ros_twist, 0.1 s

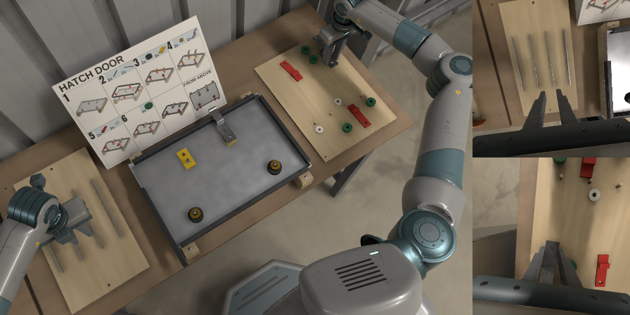R 661 -541 13, 0 0 -100, 2 100 0, 31. L 518 369 137, 0 0 -100, 0 -100 0, 26. Base. Camera 139 155 1169, 31 -20 -93, -53 -85 0

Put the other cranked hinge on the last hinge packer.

right_twist: {linear: {x: -0.015, y: 0.123, z: 0.146}, angular: {x: 0.00, y: 0.00, z: 0.00}}
right_gripper: {position: 0.000}
left_twist: {linear: {x: 0.000, y: 0.000, z: 0.000}, angular: {x: 0.00, y: 0.00, z: 0.00}}
left_gripper: {position: 0.026}
cmd_vel: {linear: {x: 0.000, y: 0.000}, angular: {z: 0.00}}
